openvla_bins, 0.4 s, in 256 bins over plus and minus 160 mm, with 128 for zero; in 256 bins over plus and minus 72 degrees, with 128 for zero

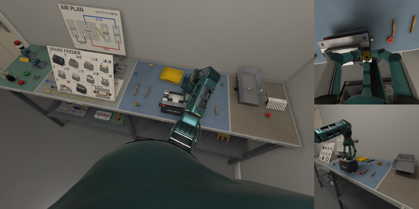R 173 -42 820, 1 52 86, 61 67 -41, 30, tips 0 -24 152, 20 12 153, -20 12 152. Base. Camera 1688, 0 -52 -86

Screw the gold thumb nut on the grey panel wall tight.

128 128 128 128 90 65 35 128 132 128 125 126 128 132 125 128 128 128 128
